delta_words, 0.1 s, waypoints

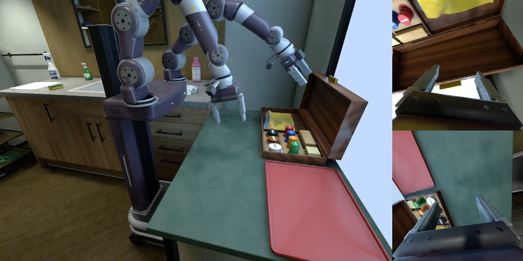R 114 275 631, 22 97 -8, -90 23 36, 86. L 468 178 831, 64 74 -20, 56 -28 78, 85. Base. Camera 431, -2 45 89, 100 4 0

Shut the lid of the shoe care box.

R left 24 up 1 near 27 tipnear 1 ccw 1 tipright 2 open 3 L right 18 up 15 near 25 tipnear 6 ccw 6 tipright 1 open 2 B500500500
